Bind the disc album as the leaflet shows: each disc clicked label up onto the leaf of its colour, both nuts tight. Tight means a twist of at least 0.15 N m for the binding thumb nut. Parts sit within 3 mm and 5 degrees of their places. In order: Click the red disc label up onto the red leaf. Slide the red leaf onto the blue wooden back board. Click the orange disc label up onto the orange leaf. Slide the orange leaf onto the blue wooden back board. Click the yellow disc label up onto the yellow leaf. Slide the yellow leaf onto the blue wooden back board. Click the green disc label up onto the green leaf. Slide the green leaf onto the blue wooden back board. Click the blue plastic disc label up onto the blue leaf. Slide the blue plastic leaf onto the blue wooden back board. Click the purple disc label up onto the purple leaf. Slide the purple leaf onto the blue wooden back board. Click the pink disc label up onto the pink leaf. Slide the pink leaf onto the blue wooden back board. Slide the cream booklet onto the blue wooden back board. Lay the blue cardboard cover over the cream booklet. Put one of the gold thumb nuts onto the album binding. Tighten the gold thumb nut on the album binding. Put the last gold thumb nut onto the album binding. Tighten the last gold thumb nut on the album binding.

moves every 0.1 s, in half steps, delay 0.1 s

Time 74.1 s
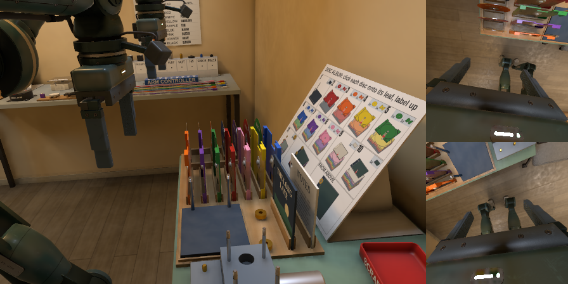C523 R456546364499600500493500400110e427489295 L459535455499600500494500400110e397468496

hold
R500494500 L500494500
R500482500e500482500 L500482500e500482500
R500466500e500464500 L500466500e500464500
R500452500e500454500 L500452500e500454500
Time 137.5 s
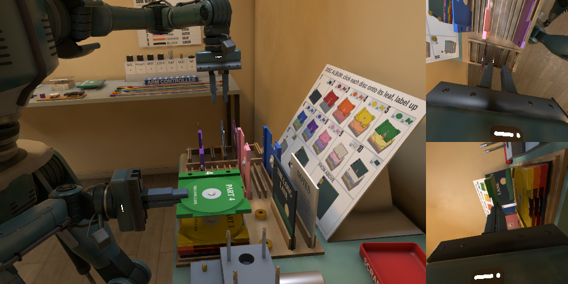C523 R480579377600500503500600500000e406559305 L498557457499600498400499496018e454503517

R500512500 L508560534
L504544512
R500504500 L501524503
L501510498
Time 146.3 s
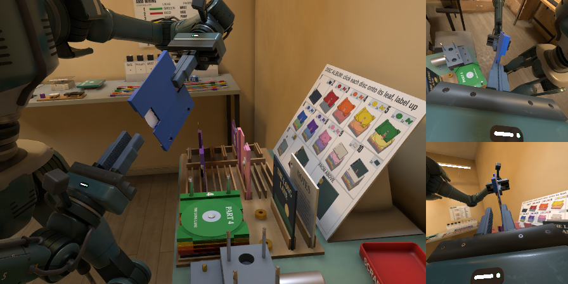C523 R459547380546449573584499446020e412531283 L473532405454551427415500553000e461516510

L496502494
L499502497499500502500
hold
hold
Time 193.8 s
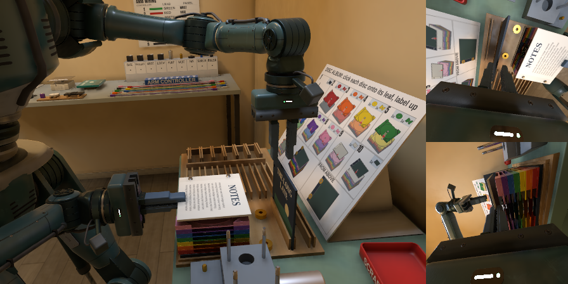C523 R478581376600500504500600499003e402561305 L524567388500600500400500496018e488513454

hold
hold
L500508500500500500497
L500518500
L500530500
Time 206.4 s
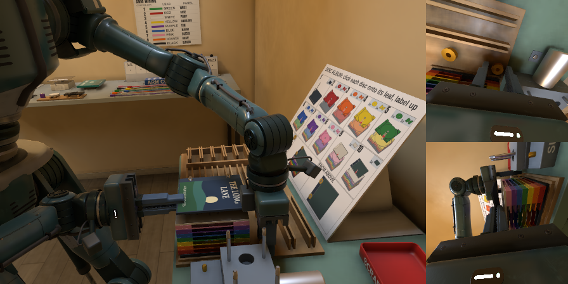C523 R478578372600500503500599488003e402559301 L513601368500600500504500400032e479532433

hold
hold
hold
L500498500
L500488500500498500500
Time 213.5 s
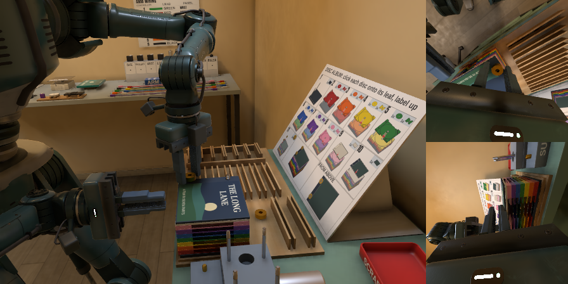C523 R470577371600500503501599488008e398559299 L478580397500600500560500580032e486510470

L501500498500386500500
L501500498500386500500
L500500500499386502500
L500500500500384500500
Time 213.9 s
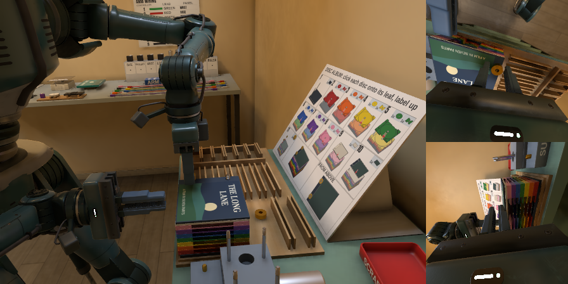C523 R470577371600500503501599488008e398559299 L478580397500600500480499598032e486513471

L500500500500388500500
L500502500500388500500e497512501
L503500499500386500500
L502500501500386500500
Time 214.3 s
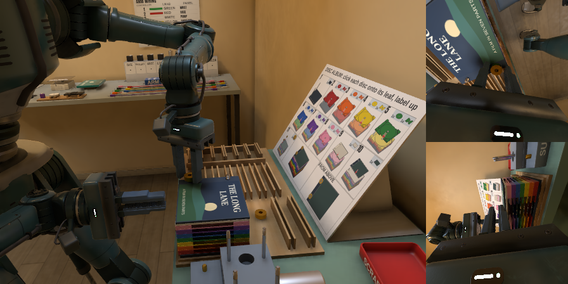C523 R470577371600500503501599488008e398559299 L478580397500600500413500550032e485517471

L502500501499386502500
L500500500499386502500
L500500500500386500500e496514500
L500500500500386500500
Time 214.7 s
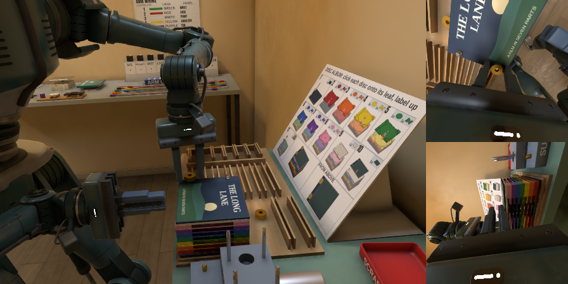C523 R470577371600500503501599488008e398559299 L479580397499600500402500478032e484521472

L502500501500386500500
L499502502500388500500
L500500500500386500500
L500500500499388502500e493516501
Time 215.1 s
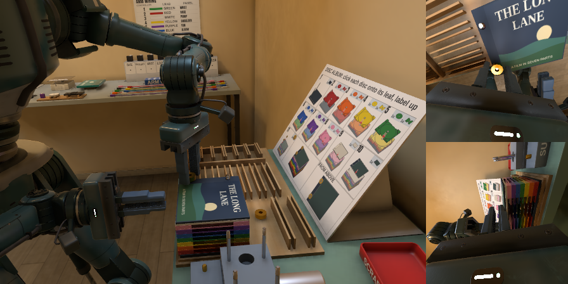C523 R470577371600500503501599488008e398559299 L478580397500600501461501408032e482525472

L500500500499386502500
L500500500500386500500
L500502500500386500500
L500500500500388500500e491520501
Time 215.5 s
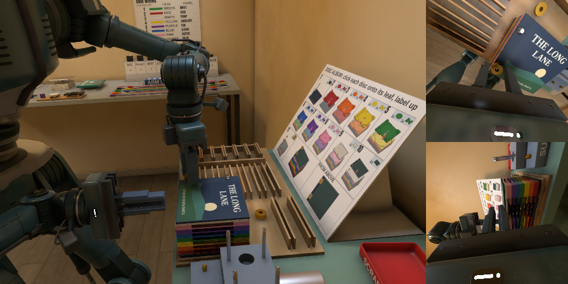C523 R470577371600500503501599488008e398559299 L479580397500600500543501410032e480529472

L499500502500386500500
L500500500500394500500
L500500500500434500500
hold
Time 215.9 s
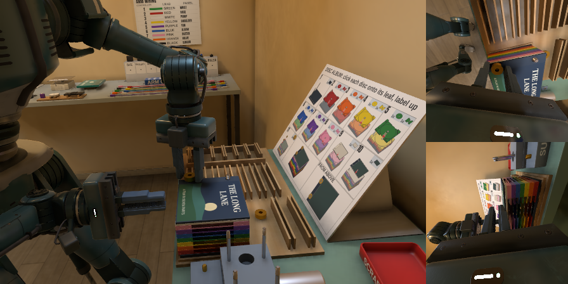C523 R470577371600500503501599488008e398559299 L478580397499600500594501466032e478534472

L500500500500496500500
hold
hold
L500500500500548500468
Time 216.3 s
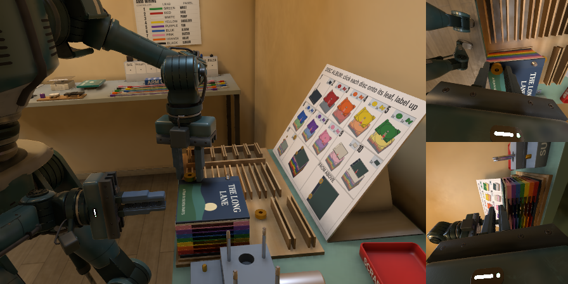C523 R470577371600500503501599488008e398559299 L479580397499600500596501471032e478535471

L500500500501594498500e512476503
L500500500501614498500
L500500500500614500500
L498500499500612500500
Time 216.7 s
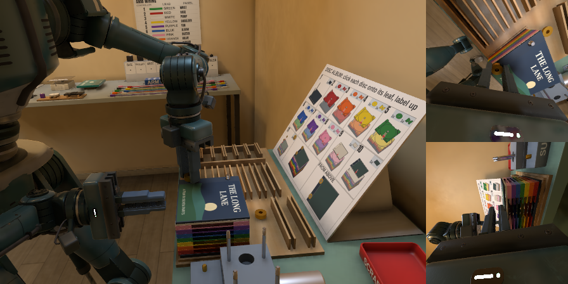C523 R470577371600500503501599488008e398559299 L479580397500600501558500419023e479531472

L498500499500614500500e512474498
L498500499500614500500
L498500499500614500500
L498500499500614500500
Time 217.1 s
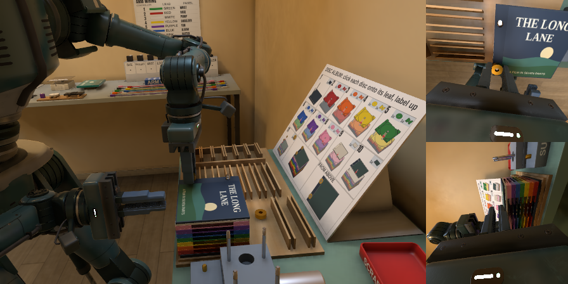C523 R470577371600500503501599488008e398559299 L479580397500600500477500403022e481527472

L498500499500614500500
L498500499501614498500e509476499
L498500499501614498500
L498500499501614498500
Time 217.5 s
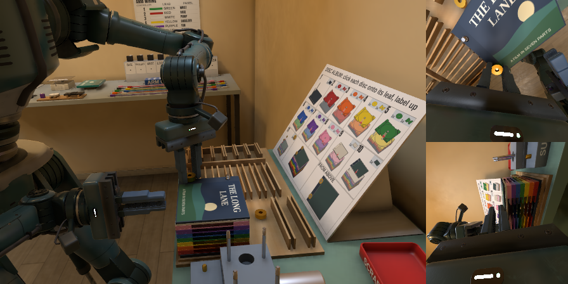C523 R470577371600500503501599488008e398559299 L479580397500600500412500452023e483522472

L500500500501614498500
L500500500501614498500
L500500500501614498500e507478494
L500500500501612498500
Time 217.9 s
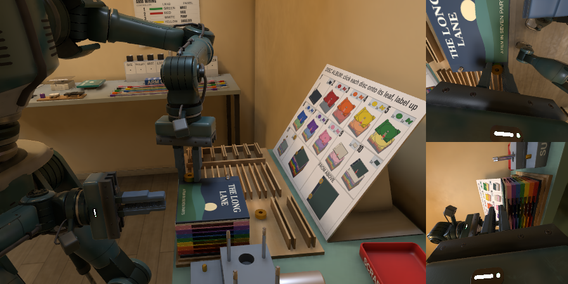C523 R470577371600500503501599488008e398559299 L479580397499600500403499524022e484519472

L500500500501614498500
L500500500501616498500
L500500500501614498500
L500500500499614497500e504480495
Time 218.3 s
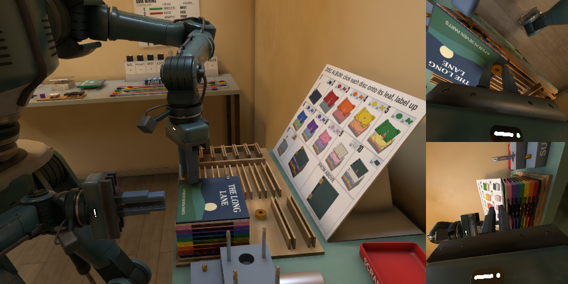C523 R470577371600500503501599488008e398559299 L478580397499600501464499593022e485515471

L498500499498612499500
L498500499500614500500
L498500499500614500500
L499500497500614500500
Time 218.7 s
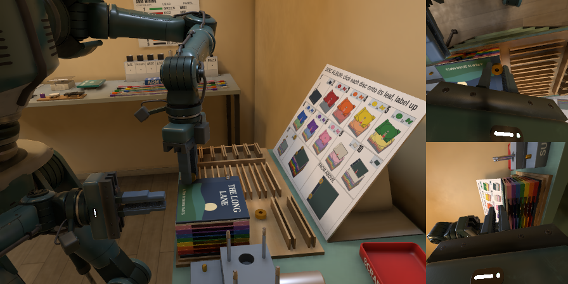C523 R470577371600500503501599488008e398559299 L479580397500600500545500589022e486511471

L499500497500614500500
L499500497500612500500e504482495
L499500497498598499514
L499500497498522499510
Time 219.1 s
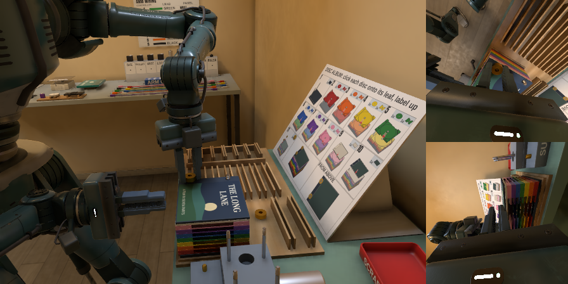C523 R470577371600500503501599488008e398559299 L479580397499600501596500527022e487508470

L499500497500436500500
L500500500500394500500
L502500501500386500500e498510506
L499500502500384500500
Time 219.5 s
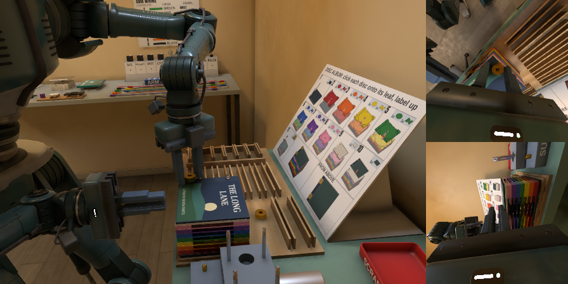C523 R470577371600500503501599488008e398559299 L478580397500600500575500566032e487510470

L500500500500388500500
L500500500500386500500
L502500501499386502500
L502500501499386502500e497510501
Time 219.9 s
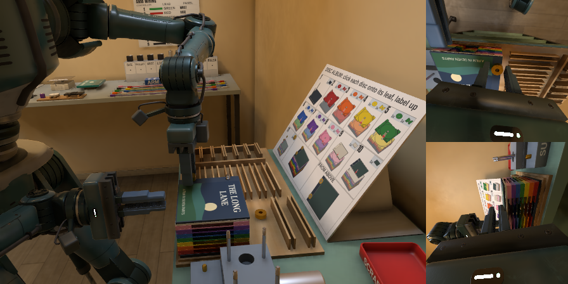C523 R470577371600500503501599488008e398559299 L478580397500600500501500600032e486513471

L500500500502386501500
L500500500500386500500
L500500500500388500500
L499500502499388502500
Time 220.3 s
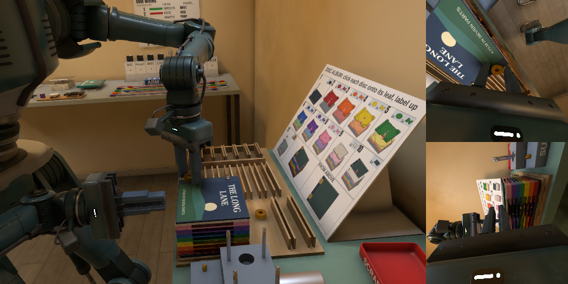C523 R470577371600500503501599488008e398559299 L478580397500600500426500567032e485516471

L500500500500386500500
L500500500500386500500e496512498
L500500500499386502500
L500500500499386502500
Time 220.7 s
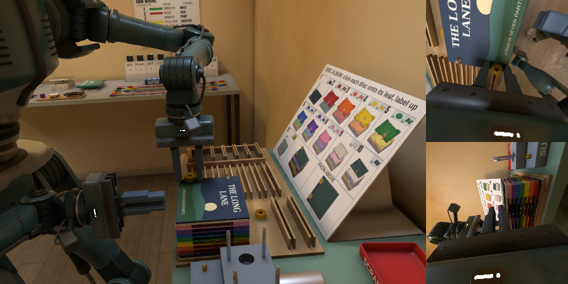C523 R470577371600500503501599488008e398559299 L478580397500600500401500489032e484520472

L500502500500386500500
L500500500500388500500
L500500500499388502500e495514502
L500500500500386500500
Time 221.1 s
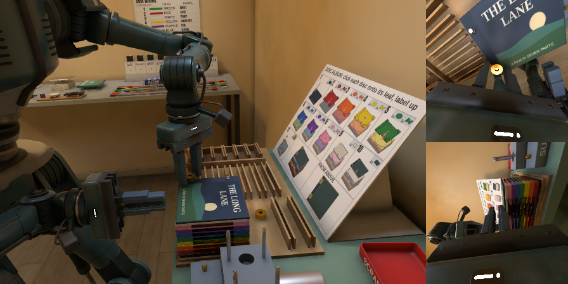C523 R470577371600500503501599488008e398559299 L478580397500600500434500425032e482524472

L500500500500386500500
L500500500500386500500
L500500500499386502500
L500500500500386500500
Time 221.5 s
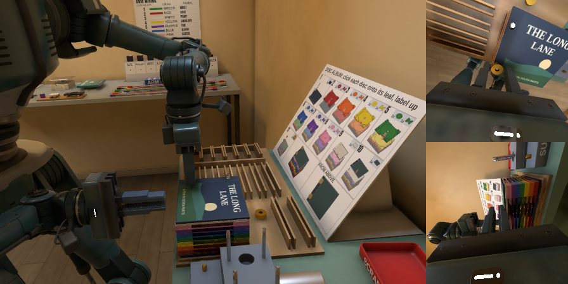C523 R470577371600500503501599488008e398559299 L478580397500600500523500403032e481528472

L500502500500386500500e492520499
L500500500500386500500
L500500500500394500500
L500500500500434500500
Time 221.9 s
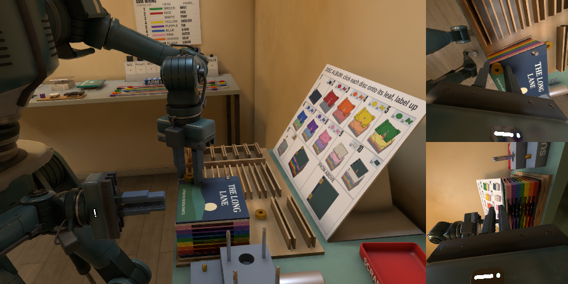C523 R470577371600500503501599488008e398559299 L478580397500600500588501452032e479533472

hold
hold
hold
L500500500500548500468
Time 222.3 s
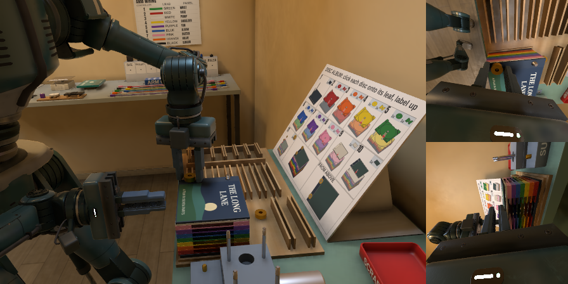C523 R470577371600500503501599488008e398559299 L478580397500600501596501471032e478535471

L500500500500594500500e511474505
L500500500500612500500
L500500500500612500500
L500500500500612500500
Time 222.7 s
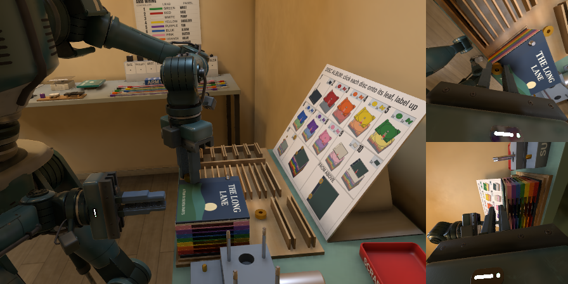C523 R470577371600500503501599488008e398559299 L478580397500600500558501419023e479531472

L500500500500614500500
L500500500500614500500e511474500
L500500500500614500500
L500500500500614500500
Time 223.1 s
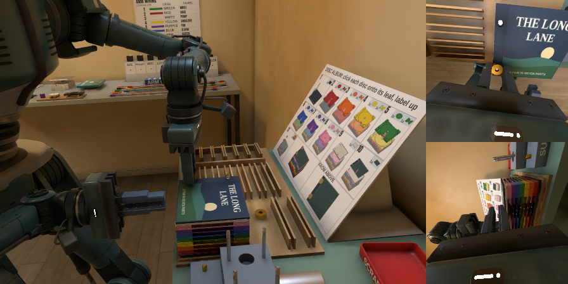C523 R470577371600500503501599488008e398559299 L478580397499600500477500403022e481527472

L500500500501614498500
L500500500501614498500
L500500500500612500500e509476499
L500500500500614500500
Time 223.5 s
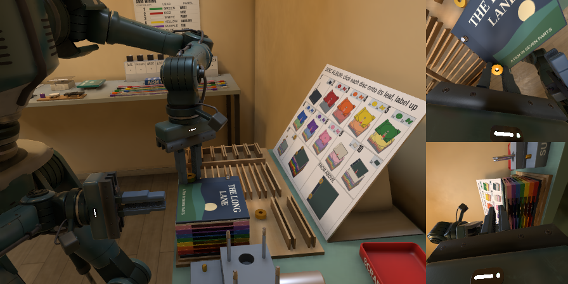C523 R470577371600500503501599488008e398559299 L479581397499600500412500452022e483523472

L498500499500614500500
L498500499501614498500
L498500499499612497500
L498500499498614499500e505478498
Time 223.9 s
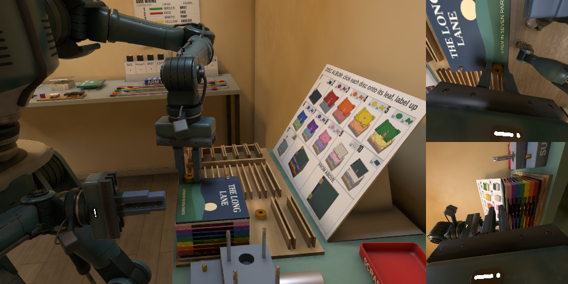C523 R470577371600500503501599488008e398559299 L479581397500600501406499534023e484519472

L498500499500616500500
L498500499500614500500
L498500499500614500500
L498500499500614500500
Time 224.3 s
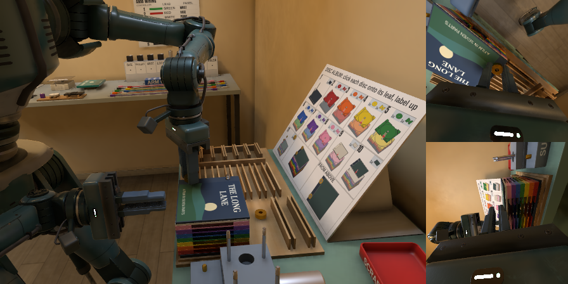C523 R470577371600500503501599488008e398559299 L479581397499600500463499593022e485515471

L498500499501614498500
L498500499499612497500e504480495
L498500499500614500500
L498500499500616500500
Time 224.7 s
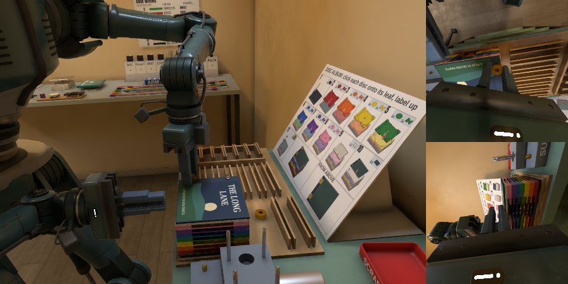C523 R470577371600500503501599488008e398559299 L479581397500600500545500589022e486511471

L498500499500614500500
L498500499500614500500
L498500499500598500514
L498500499500520500510
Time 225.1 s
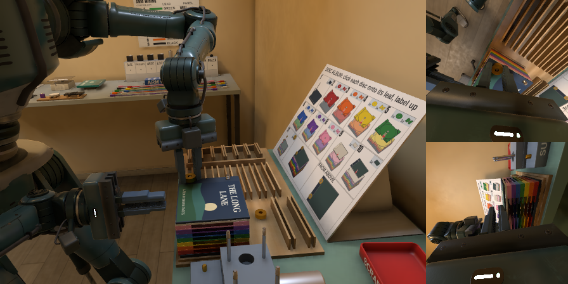C523 R470577371600500503501599488008e398559299 L479581397500600500596500527023e487509470

L501498498500436500500e500502500
L502500501500394500500
L502500501500388500500
L500500500500386500500
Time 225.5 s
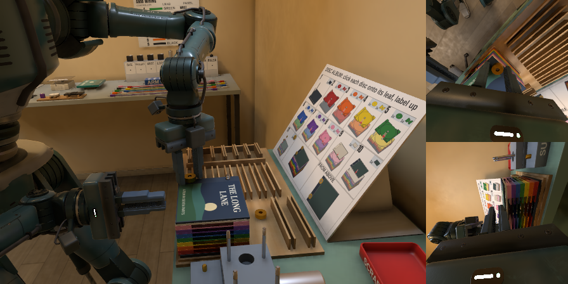C523 R470577371600500503501599488008e398559299 L478581397500600500576500565032e487509470

L500500500500384500500
L500500500500386500500e497512501
L500500500500388500500
L500500500500386500500
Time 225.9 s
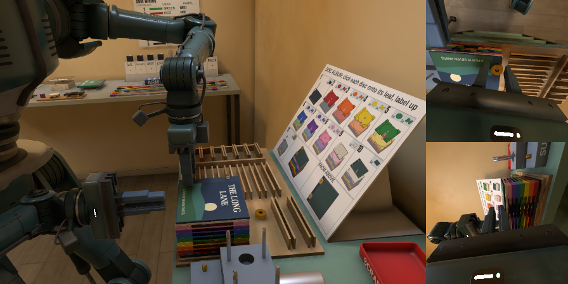C523 R470577371600500503501599488008e398559299 L478581397500600500511500599032e486512471

L500500500500386500500
L500500500499386502500e497512503
L500500500499388502500
L502500501500386500500
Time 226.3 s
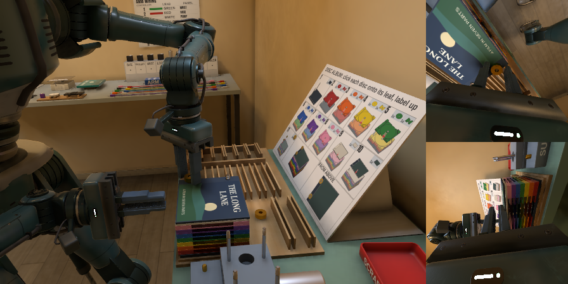C523 R470577371600500503501599488008e398559299 L478581397500600500426500567032e485516471

L500500500500386500500
L500502500500388500500
L500500500499386502500e495514502
L500500500499386502500
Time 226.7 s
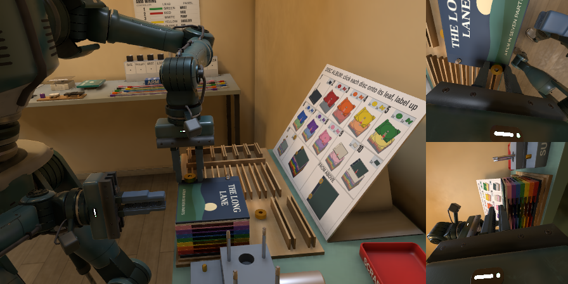C523 R470577371600500503501599488008e398559299 L478581397500600500401500489032e484520472

L499500502500386500500
L500500500500388500500
L500500500499386502500
L502502501500386500500e494518500
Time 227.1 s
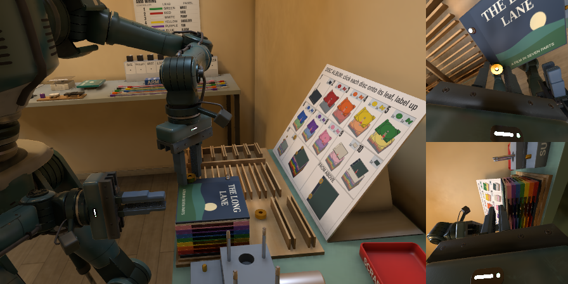C523 R470577371600500503501599488008e398559299 L478580397500600500442500419032e482524472

L500500500500386500500
L498500499499386502500
L500500500499386502500e492520499
L502500501500386500500
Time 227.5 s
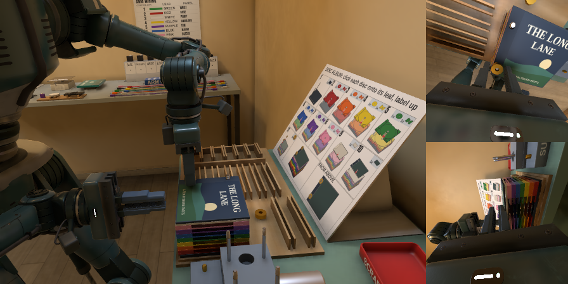C523 R470577371600500503501599488008e398559299 L478581397499600500523500403032e481528472

L500500500500386500500
L498502499500386500500
L500500500500402500468e492518499
L500500500500478500500
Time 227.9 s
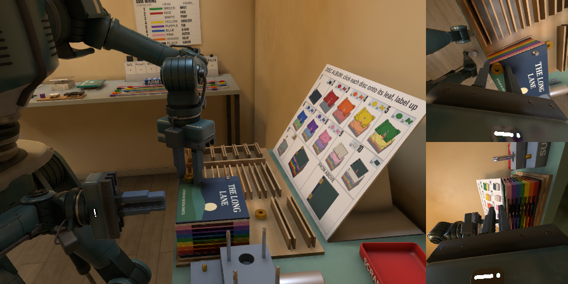C523 R470577371600500503501599488008e398559299 L478581397500600500583500444032e478534472

L502500501500560500500
L500500500500600500500
L500500500501608498500e512474503
L500500500501610498500
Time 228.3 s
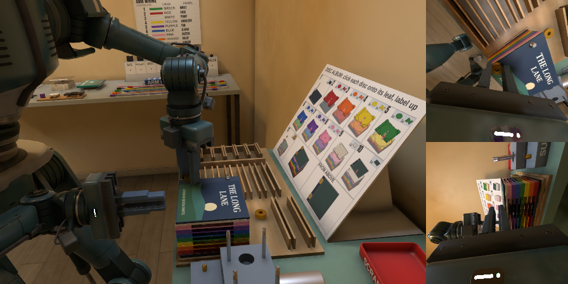C523 R470577371600500503501599488008e398559299 L478581397499600500561500421023e479532472

L500500500500608500500
L500500500500608500500
L500500500500608500500
L500500500500608500500e509476499
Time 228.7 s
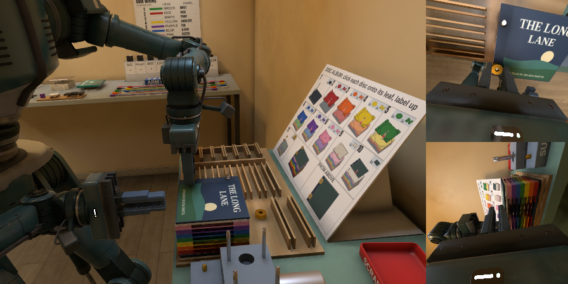C523 R470577371600500503501599488008e398559299 L478581397500600500485500401022e481527472

L500500500501602498500
L500500500501564498500
L500500500500524500500
hold
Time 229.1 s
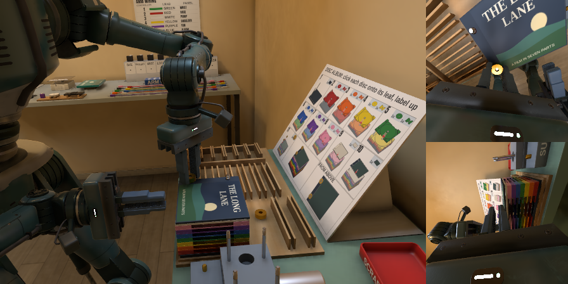C523 R470577371600500503501599488008e398559299 L478581397500600500435500424022e483524472

hold
L500500500500518500500
L500500500500536500500
L500500500500542500500
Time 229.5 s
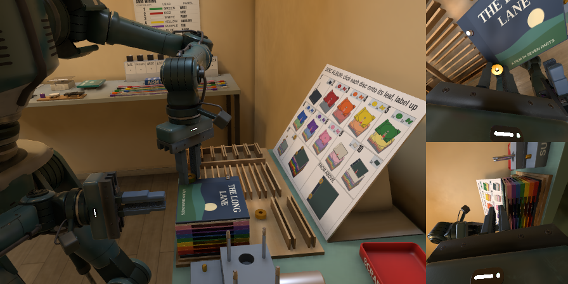C523 R470577371600500503501599488008e398559299 L478581397500600500429500429022e483523472

L500500500500544500500
L500500500500544500500
L500500500500544500500
L500500500500544500500e505486498
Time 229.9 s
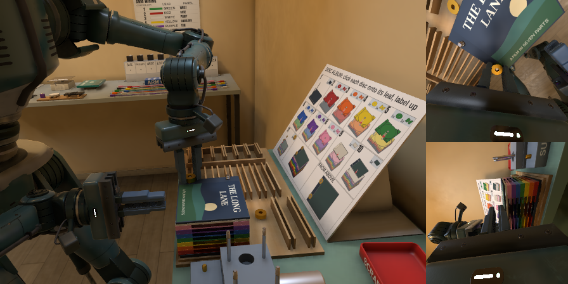C523 R470577371600500503501599488008e398559299 L478581397499600500410500455022e483522472

L500500500500542500500
L500500500500542500500
L498500499500544500500
L498500499500544500500
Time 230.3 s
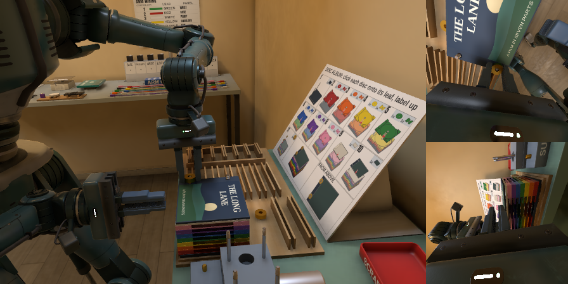C523 R470577371600500503501599488008e398559299 L479581397499600500400499490022e484520472

L498500499500544500500
L498500499500544500500
L498500499501544498500
L498500499501544498500
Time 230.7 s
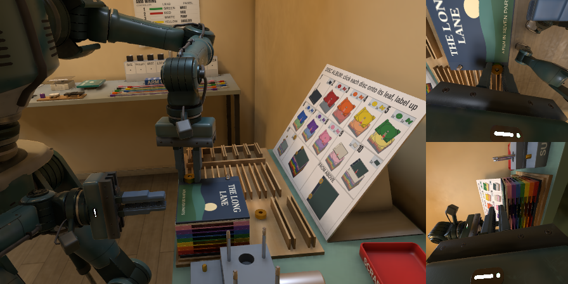C523 R470577371600500503501599488008e398559299 L479581397499600501402499522022e484519472

L498500499500544500500
L498500499498544499500
L498500499498542499500
L498500499500532500500
